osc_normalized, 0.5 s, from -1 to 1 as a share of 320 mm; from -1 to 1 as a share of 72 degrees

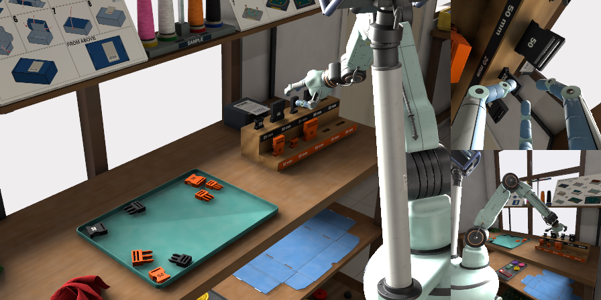R 538 -310 172, 82 -3 -57, 57 4 82, 40, tips 0 -27 147, 24 14 147, -25 14 147. Base. Camera -492 1137 879, 61 -65 -46, -73 -68 -1

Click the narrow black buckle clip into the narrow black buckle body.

[-0.098, 0.372, 0.016, -0.164, 0.159, 0.325, 0.34, 0.000, -0.006, 0.000, 0.005, 0.004, 0.000, -0.005, 0.004, 0.000, 0.000, 0.000, 0.000]
